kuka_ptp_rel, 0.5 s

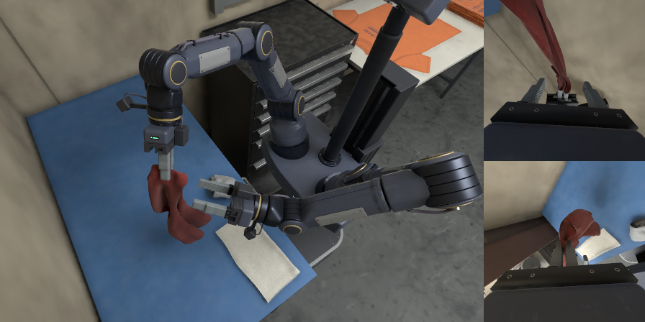R joints -29 32 -5 47 -3 82 -116, 572 -30 1285, 33 37 -87, -58 -64 -50, 5. L joints 5 17 19 121 138 49 158, 525 32 1239, 72 -66 20, 50 71 49, 76. Torso joints 530. Base. Camera 625 331 1836, -32 -45 -83, -84 55 2

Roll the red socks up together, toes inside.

R: GRIP(0.4)
L: PTP_REL {A1 -3.73, A2 5.26, A3 0.90, A4 -7.12, A5 3.49, A6 -4.10, A7 -2.78}
L: GRIP(62.6)
